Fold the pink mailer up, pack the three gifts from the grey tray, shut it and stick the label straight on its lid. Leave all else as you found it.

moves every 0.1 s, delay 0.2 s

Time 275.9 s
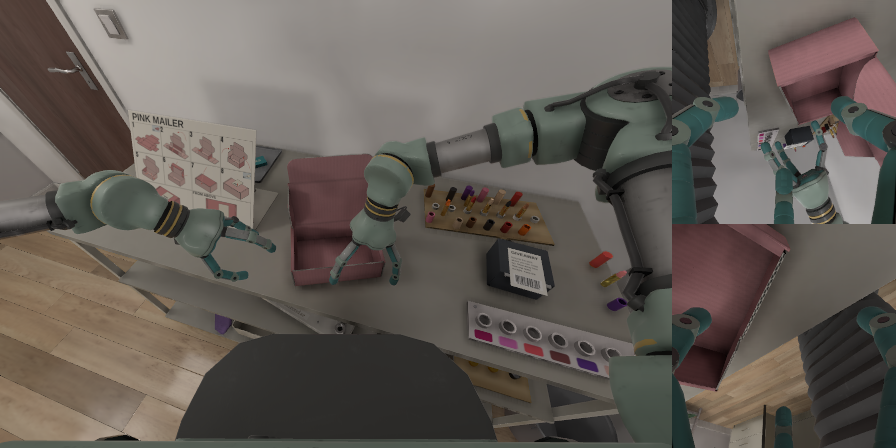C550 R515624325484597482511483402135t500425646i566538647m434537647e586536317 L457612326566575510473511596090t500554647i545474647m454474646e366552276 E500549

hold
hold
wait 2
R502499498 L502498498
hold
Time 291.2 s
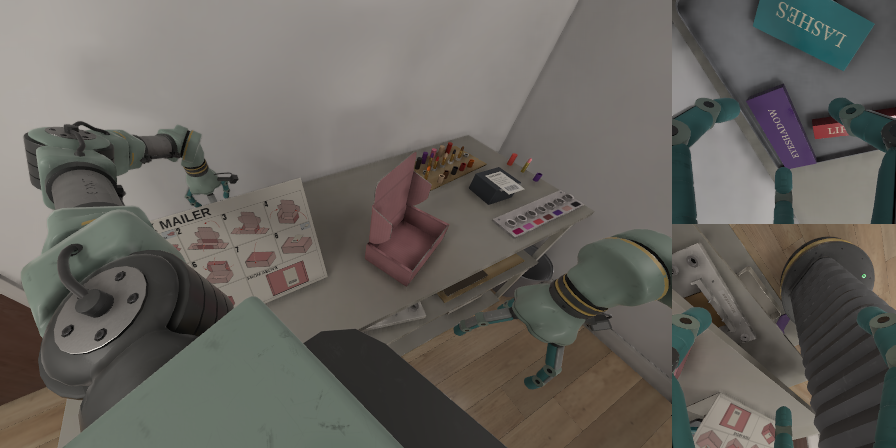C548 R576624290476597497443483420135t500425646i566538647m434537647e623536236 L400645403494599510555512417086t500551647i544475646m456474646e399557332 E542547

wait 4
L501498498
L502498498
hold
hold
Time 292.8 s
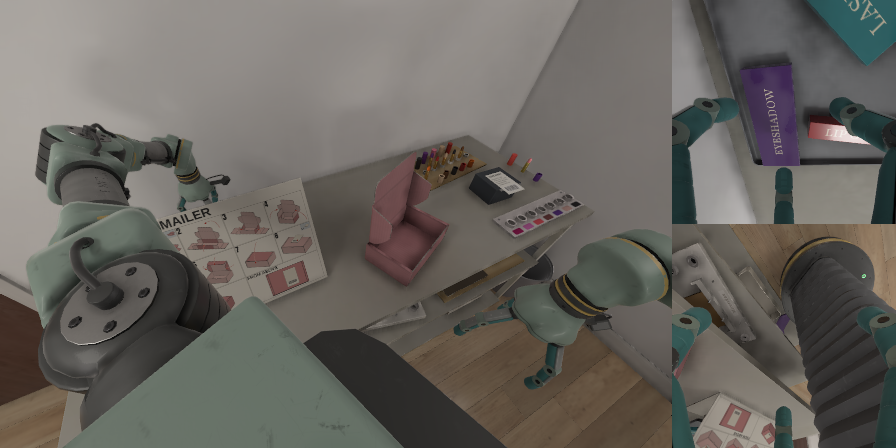C548 R576624290476597497443483420135t500425646i566538647m434537647e623536236 L394651401495600508581509441087t500552647i545474646m456474646e401557334 E542547

L491509494500466496500e509510506
L492507495499471497500
L494506496500477498500
L497502497500487499500
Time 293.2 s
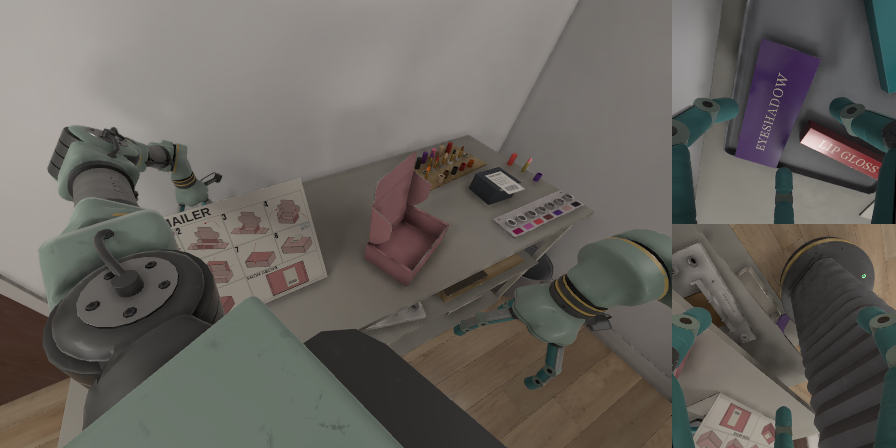C548 R576624290476597497443483420135t500425646i566538647m434537647e623536236 L390655400497600506598504479088t500552647i545474646m456474646e404559336 E542547

hold
L500498498
L500498498500500500500
hold
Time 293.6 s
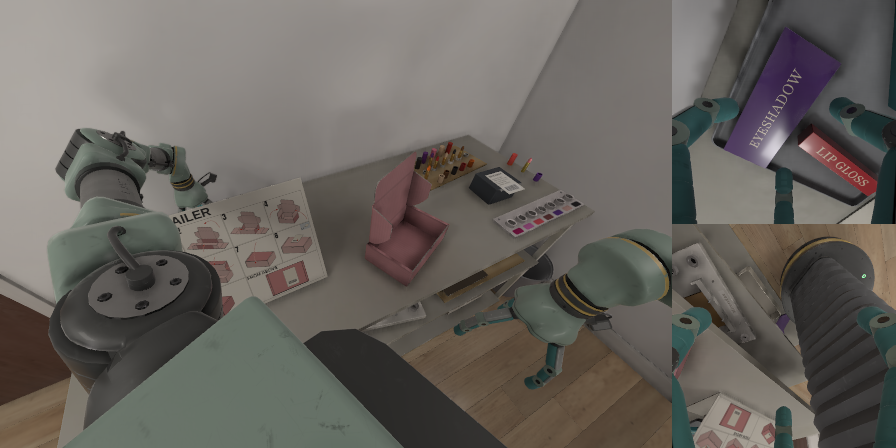C548 R576624290476597497443483420135t500425646i566538647m434537647e623536236 L389657399497600505600503495088t500552647i545474646m456474646e405561337 E542547

hold
L500504498
L500510498
L500513498
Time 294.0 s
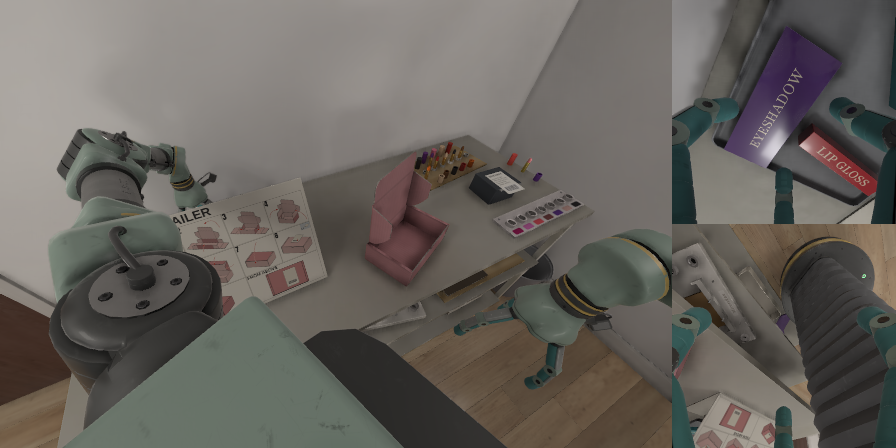C548 R576624290476597497443483420135t500425646i566538647m434537647e623536236 L389657399497600505600503495088t500552647i545474646m456474646e405561338 E542547

L500510498t500496500i496502500m504502500
L501506498t500495500i496503500m505503500
Lt500495500i496503500
L501500498t500495500i500501500m504503500
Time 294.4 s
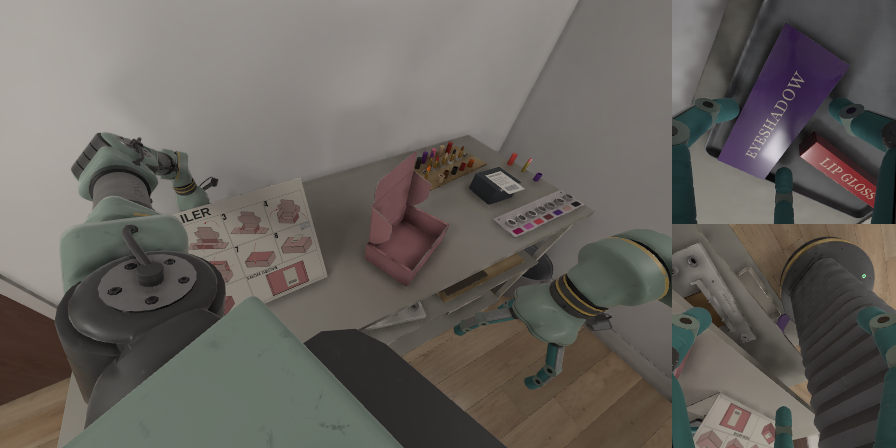C548 R576624290476597497443483420135t500425646i566538647m434537647e623536236 L389661399497600504600503495084t500550647i543475646m457475646e408564339 E542547

L501500498t500495500i501500500m504502500
Lt500495500i501499500m504502500
Lt500495500m504502500
Lt500495500m504502500
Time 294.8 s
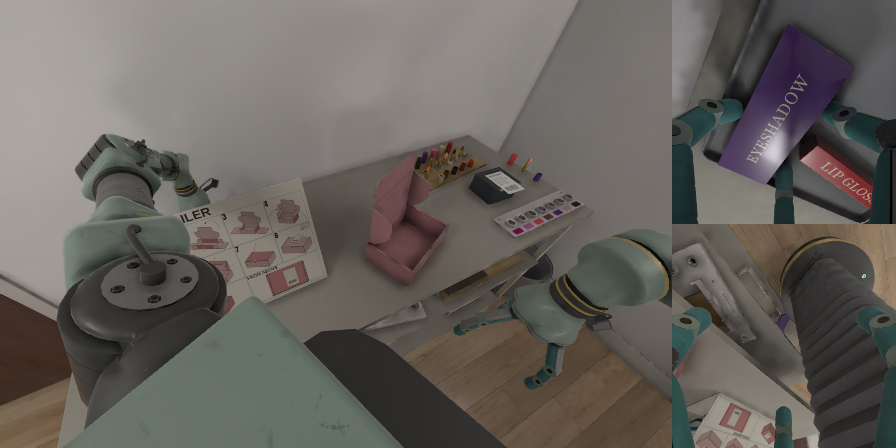C548 R576624290476597497443483420135t500425646i566538647m434537647e623536236 L389662399497600505600503495075t500544647i542476646m462478646e409565340 E542547

L500498498t500495500m504502500
Lt500495500m504502500
Lt500495500m504502500
Lt500495500m504502500
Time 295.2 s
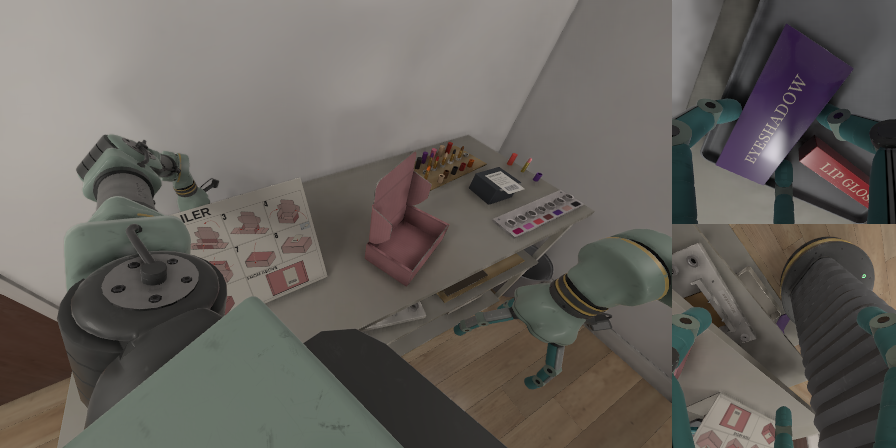C548 R576624290476597497443483420135t500425646i566538647m434537647e623536236 L389662399497600505600503495070t500539647i543475646m466480646e409565340 E542547

Lt500495500m504502500
Lt500494500m504502500
Li500501500m504502500
Lt500494499i500501500m504502500
Lt500493499i500501500m504502500
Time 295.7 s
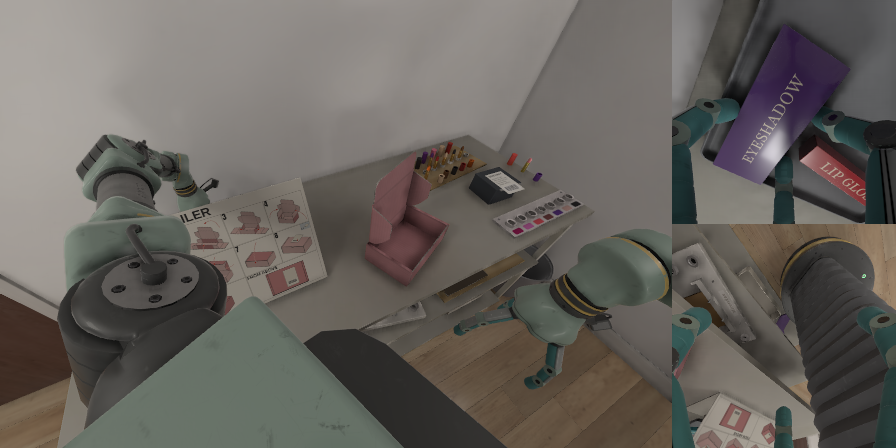C548 R576624290476597497443483420135t500425646i566538647m434537647e623536236 L389662399498600505600503495064t500535647i544474646m470483646e409565340 E542547

Li500501500m504502500
Li500501500m504502500
L501494498t500494499i500501500m504502500
L500489498m504502500
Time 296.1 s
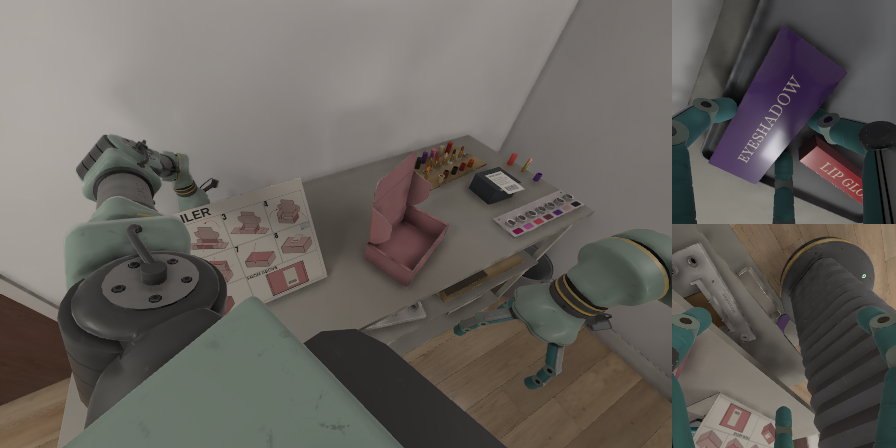C548 R576624290476597497443483420135t500425646i566538647m434537647e623536236 L388662399497600505600503495060t500531647i546472646m474485646e409565340 E542547

L501480497t500494500i500501500m504502500
L501474496t500495500i500501500m504502500
L502477496t500494500m504503500
Lt500493499i500501500m504503500
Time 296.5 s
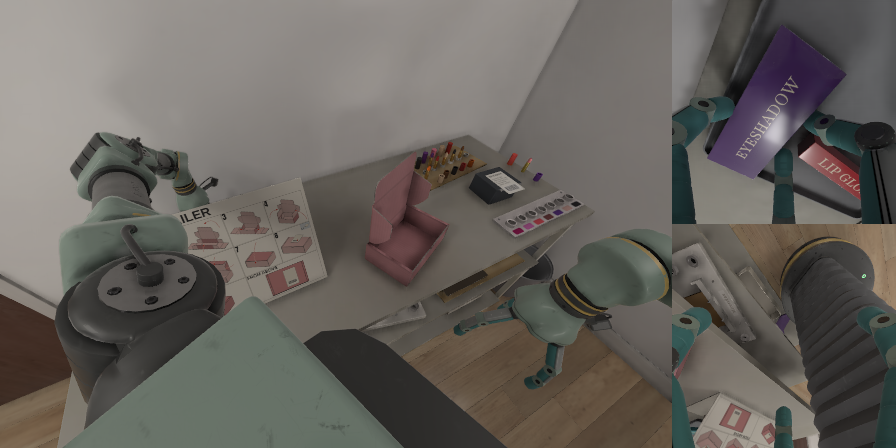C548 R576624290476597497443483420135t500425646i566538647m434537647e623536236 L389660399497600504600503495056t500527647i547471646m479487646e407563339 E542547

Lt500493499m504503500
Lt500493499i500501500m504502500
Lt500494499i500501500m504502500
L500499498t500494499m504502500
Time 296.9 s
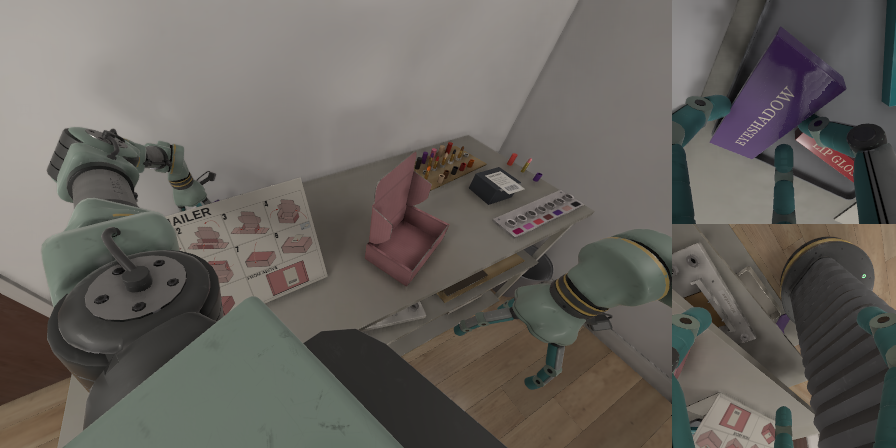C548 R576624290476597497443483420135t500425646i566538647m434537647e623536236 L389655399497600505600503495050t500522647i550470646m483490646e403560336 E542547

L500504498t500494499i500502500m504502500
L500509497t500494499m504503500
L501513497t500495500m504503500
L501513498t500508501i480511501m491495501
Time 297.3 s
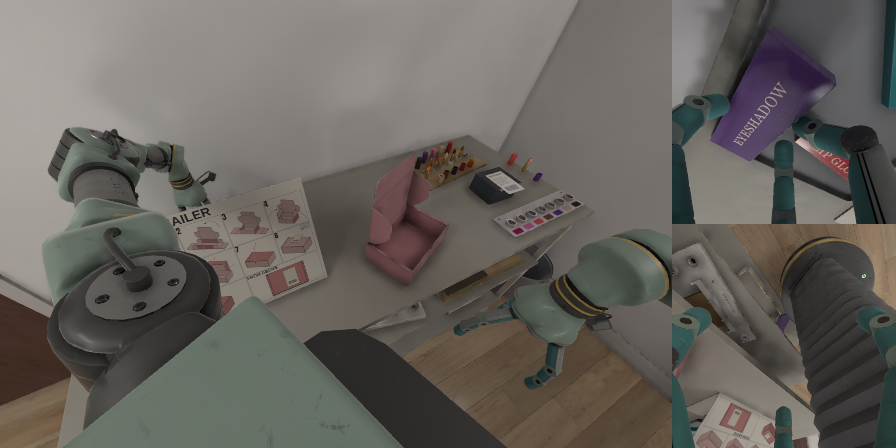C548 R576624290476597497443483420135t500425646i566538647m434537647e623536236 L389655399497600505600503495044t500516647i551470646m488493647e404560336 E542547

L501509498t500526500i482510500m477487500
Lt500531500i493504500m471483500
Lt500528499i501499499m474485499
hold
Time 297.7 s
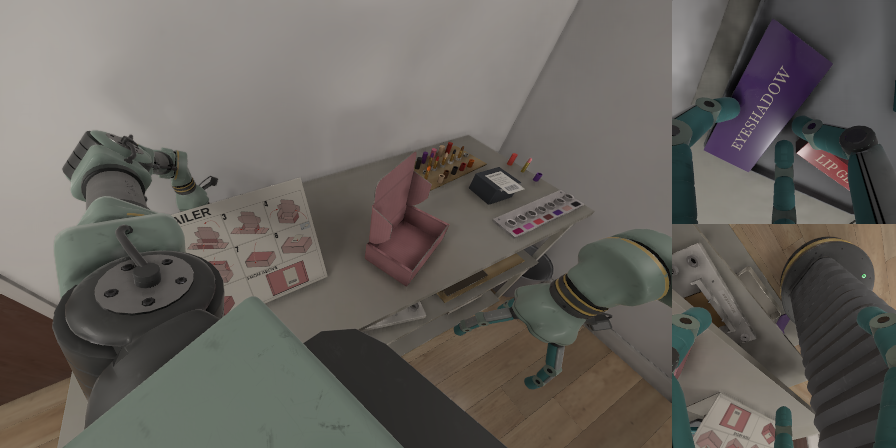C548 R576624290476597497443483420135t500425646i566538647m434537647e623536236 L389660399497600505600503495045t500522647i542476647m482490647e406562338 E542547

Li503498501
hold
hold
Li503498501
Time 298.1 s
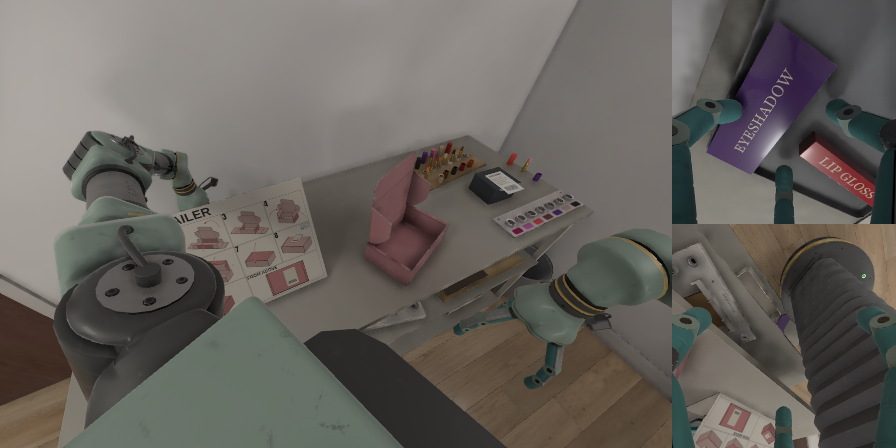C548 R576624290476597497443483420135t500425646i566538647m434537647e623536237 L389660399497600506600503495082t500549646i542476645m457476646e406562339 E542547

Li503498501
hold
Li504498501
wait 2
Li504497502
hold
Li505497502
hold
Li505497501
hold
L500501498
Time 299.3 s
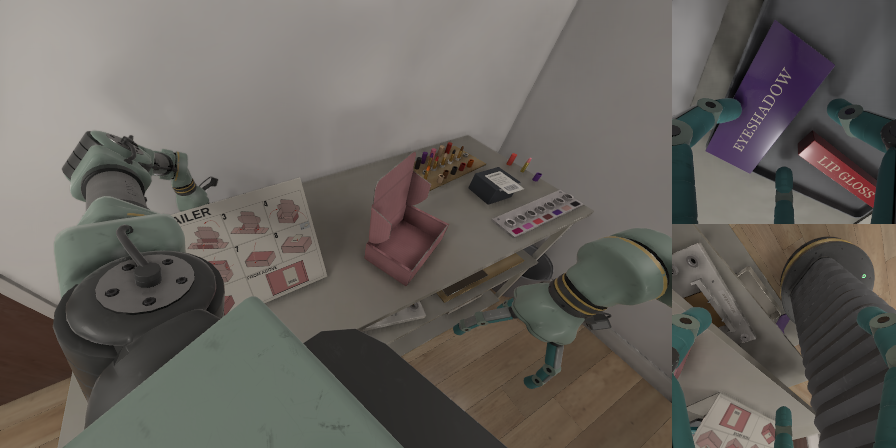C548 R576624290476597497443483420135t500425646i566538647m434537647e622536237 L388660399497600506600504495084t500550646i543475647m456475646e406562339 E542547

L499499500499499500500
L499497503500499500500
L498499504501498500500
L498501504502499500500
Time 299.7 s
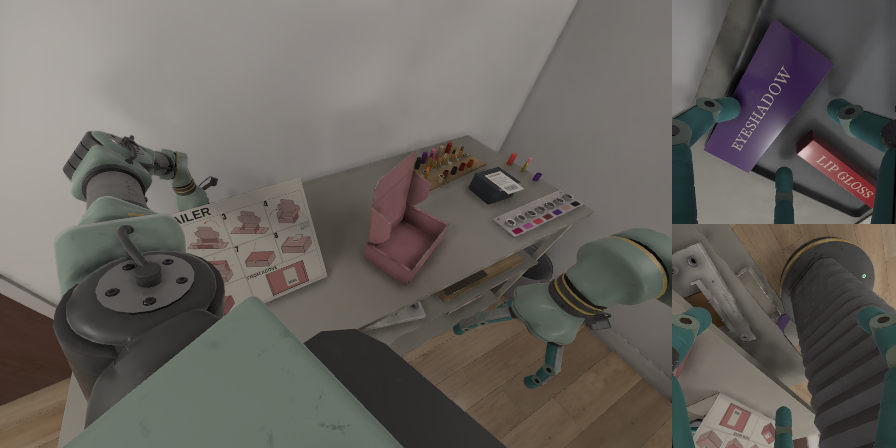C548 R576624290476597497443483420135t500425646i566538647m434537647e623536237 L388660400496600506600504496085t500550646i545475647m456475646e406562339 E542547

L499503502i501499500
L500502499i498501499
L501501498i498501499
L501500497i498501499
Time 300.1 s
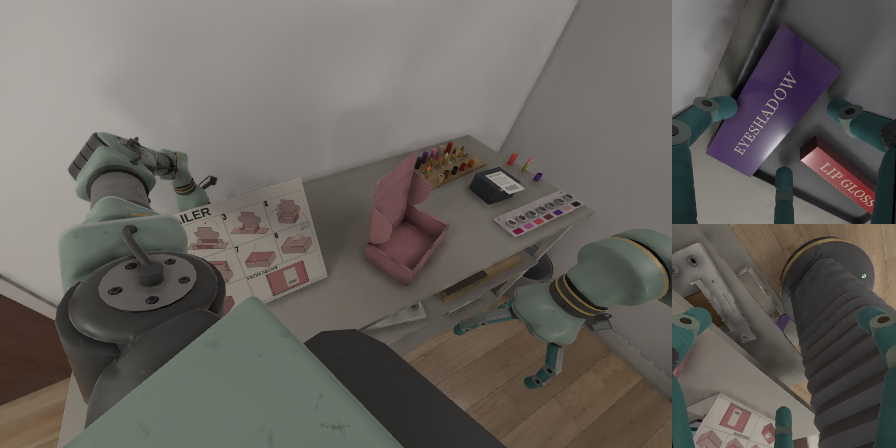C548 R576624290476597497443483420135t500425646i566538647m434537647e623536236 L388661401496600508600504497086t500550646i546473647m456475646e407563339 E542547

L503500495499500500500i497502500
L505500491
L505500488498500499500i496502501
L505501487497500498500i495503501
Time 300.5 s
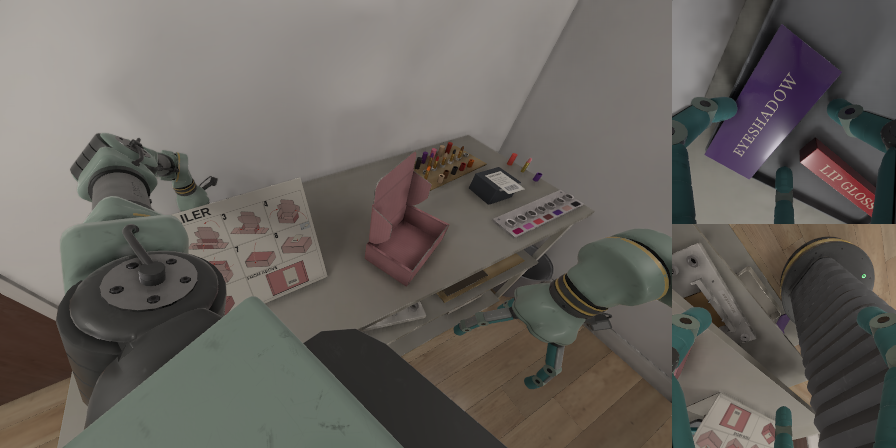C548 R576624290476597497443483420135t500425646i566538647m434537647e623536236 L388661401496600508600504497086t500550646i546473646m456475646e407564339 E542547

L503502489495500498500
L502503492495500498500t500496500m504502500
L501504496t500495500i488506500m509505500
L500504498t500495500i489506500m505502500
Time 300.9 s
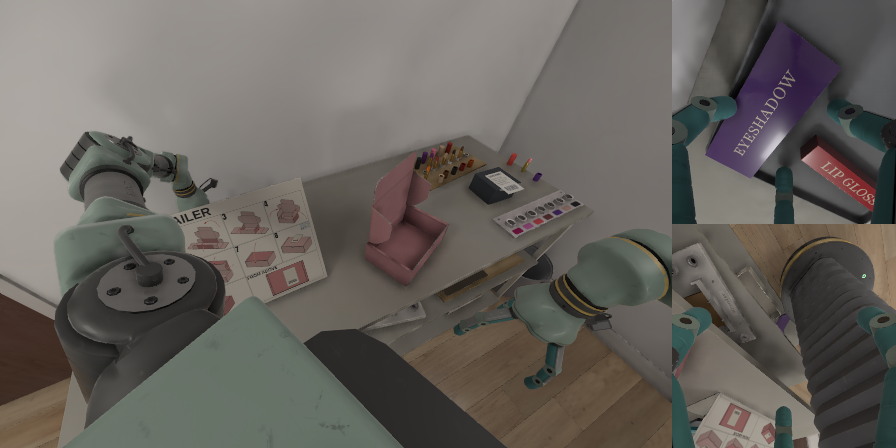C548 R576624290476597497443483420135t500425646i566538647m434537647e623536237 L389661399497600506600504497087t500550646i547473646m456475646e405562338 E542547

Lt500495500i497501501m504502500
L502503497t500495500i502498501m503502500
Lt500499500i499500501m500501500
Lt500497500i491504501m505503500
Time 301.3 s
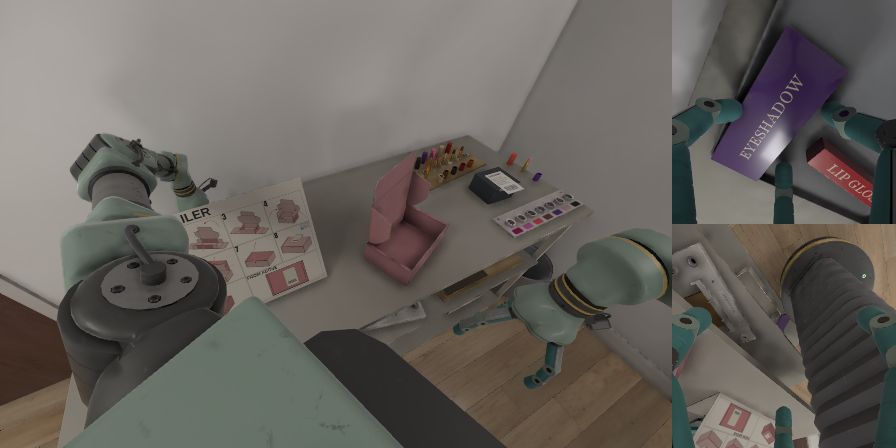C548 R576624290476597497443483420135t500425646i566538647m434537647e622536237 L388661399497600506600503497075t500544646i543476645m463478646e407564339 E542547

Lt500497500i489506501m506504499
Lt500495499i488506500m507504498
Lt500495499i488506500m506503499
Lt500495499i488507500m504502499
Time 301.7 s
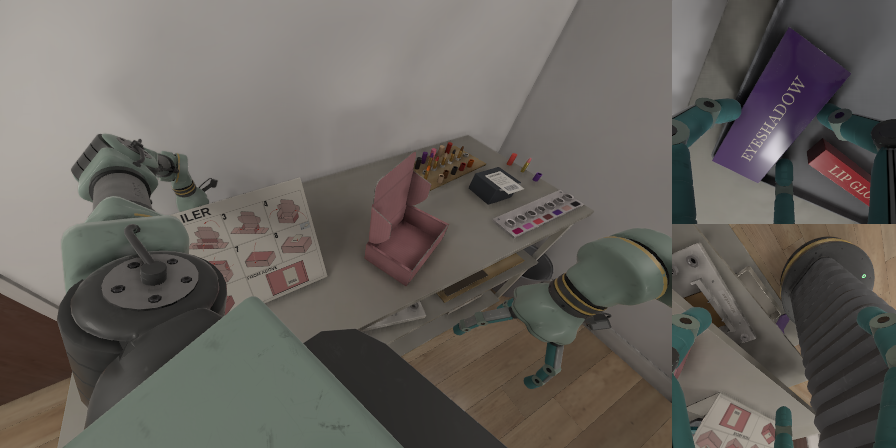C548 R576624290476597497443483420135t500425646i566538647m434537647e623536237 L388662399497600506600503497068t500540646i542476645m468482646e407564340 E542547

hold
Lt500495499i487508499m504502499
Lt500494499i486508499m505503499
Lt500493499m505503499
L501500497499500499500i486508499m505502499
L501497498500500500500
hold
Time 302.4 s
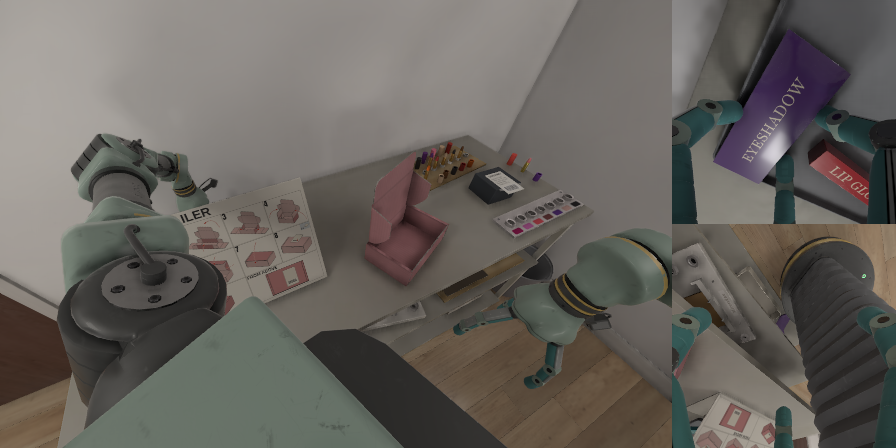C548 R576624290476597497443483420135t500425646i566538647m434537647e623536237 L388662399497600506600503497062t500538646i541476645m472485645e407564340 E542547

L501497497t500496499i490507500m502500500
L502497494t500498500i492506500m500499501
L504497491t500499500i493505500m499498501
R500499498 L505498489i494505500m498497501
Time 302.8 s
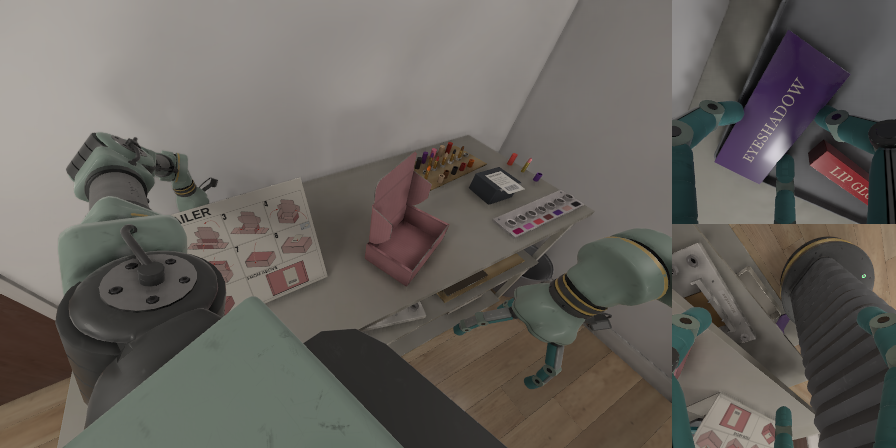C548 R576624290476597497443483420135t500425646i566538647m434537647e623536236 L388661399497600506600503497062t500538646i540476646m471485645e407563339 E542547

L505498490t500499500i495504500
L504498493t500500499m498497500
Li496504500
hold
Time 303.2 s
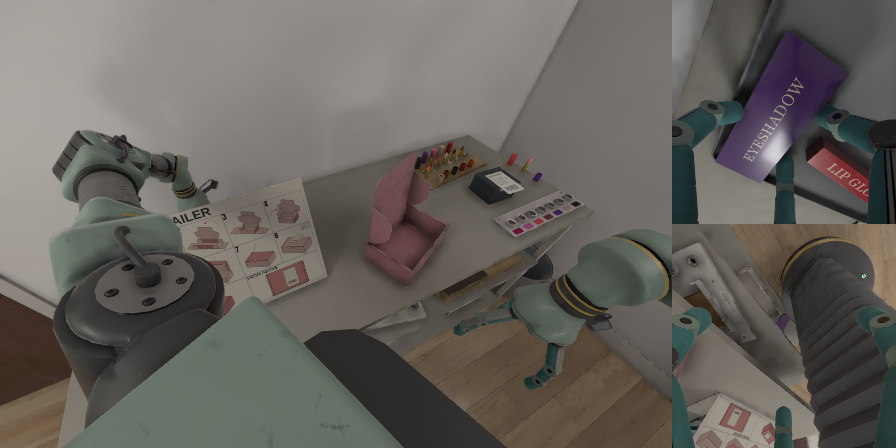C548 R576624290476597497443483420135t500425646i566538647m434537647e623536236 L390661397497600506600503497065t500539647i540475647m469484646e404561337 E542547

Lt500496499i492506499m503501499
Lt500492499i487509498m508504498
Lt500487498i480512496m514507496
L502498496m514507496
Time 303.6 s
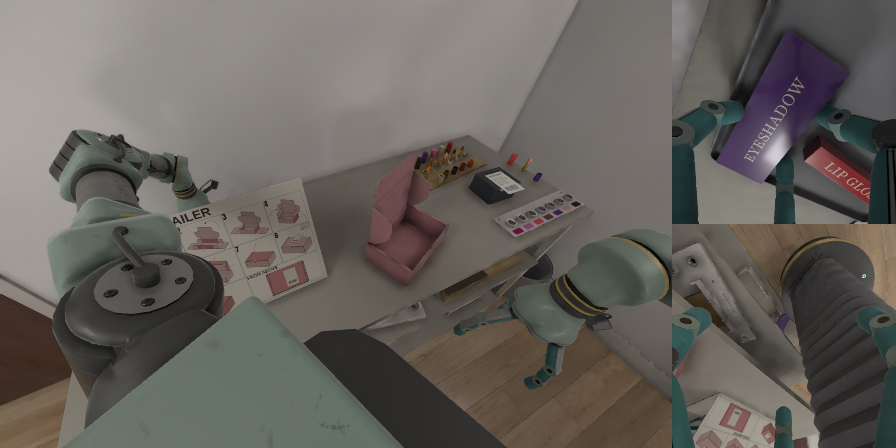C548 R576624290476597497443483420135t500425646i566538647m434537647e623536236 L390661396497600506600503497065t500539646i540476647m469483646e404561336 E542547

L503499494t500492498i484510497m509503498
L504499492t500496499i488509498m504500499
L503499493t500498499i490508498m502498499
L501498495497501499500t500501500i493506499m499496500
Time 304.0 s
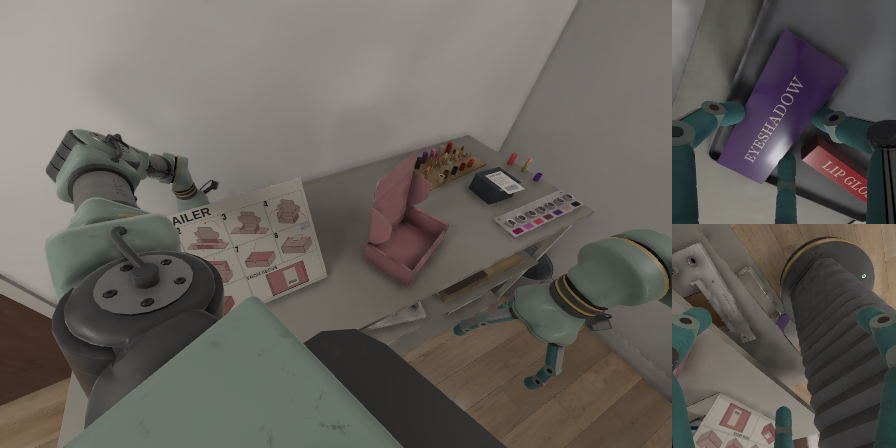C548 R576624290476597497443483420135t500425646i566538647m434537647e623536236 L390661396497600506600503497059t500536646i539476646m472487645e403560336 E542547

L498498499495502498500t500507501i498503500m492492502
L499499501t500511501i501500500m488490502
L500501501t500510500i502500500m488490501
L500502499t500508500i502499500m491491500
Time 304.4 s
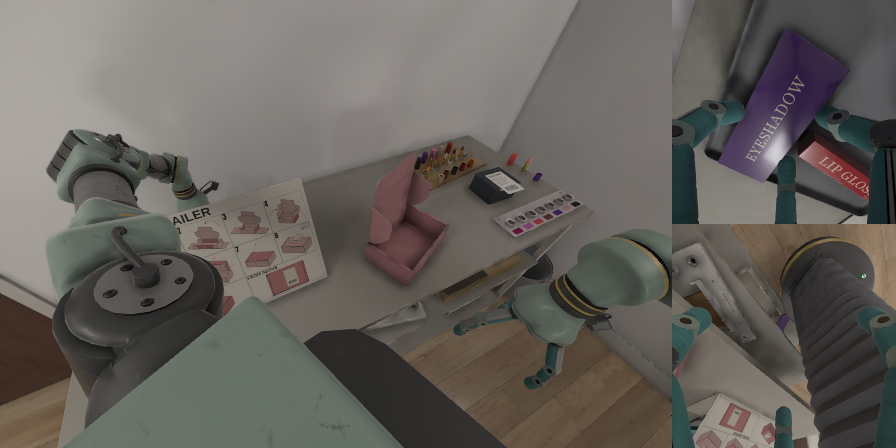C548 R576624290476597497443483420135t500425646i566538647m434537647e623536237 L390661395498600503600502495066t500540647i540477646m467484646e403560336 E542547

L500502498500500499500t500503500m495496500
Lt500501500m499499500
Lt500499500m501501500
hold
